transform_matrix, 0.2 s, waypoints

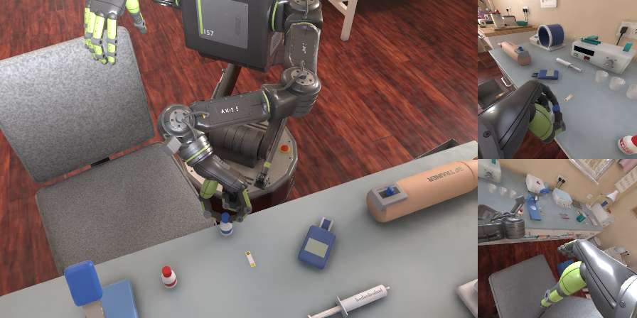R 492 -19 273, 0 0 -100, 100 0 0, 96, tips 15 -12 123, 21 106 124, 4 106 125, -13 107 122, -28 104 102. L 668 279 44, 56 22 -80, 32 -95 -4, 3, tips 18 -33 106, 19 -59 108, 7 -44 66, -10 -42 59, -22 -41 54. Camera 1031 474 720, -59 -27 -76, -41 91 -1
right matrix: 0.000 1.000 -0.002 0.492 1.000 0.000 -0.001 -0.019 -0.001 -0.002 -1.000 0.273; gripper: 0.096; thumb: 0.015 -0.012 0.123; index: 0.021 0.106 0.124; middle: 0.004 0.106 0.125; ring: -0.013 0.107 0.122; little: -0.028 0.104 0.102
left matrix: 0.765 0.316 0.561 0.668 0.228 -0.948 0.224 0.279 0.603 -0.043 -0.797 0.044; gripper: 0.003; thumb: 0.018 -0.033 0.106; index: 0.019 -0.059 0.108; middle: 0.007 -0.044 0.066; ring: -0.010 -0.042 0.059; little: -0.022 -0.041 0.054

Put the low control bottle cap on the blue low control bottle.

right matrix: 0.001 1.000 -0.002 0.492 1.000 -0.001 -0.001 -0.020 -0.001 -0.002 -1.000 0.273
left matrix: 0.765 0.316 0.561 0.668 0.228 -0.948 0.223 0.279 0.602 -0.043 -0.797 0.041; gripper: 0.001; thumb: 0.018 -0.035 0.105; index: 0.019 -0.055 0.106; little: -0.021 -0.041 0.053
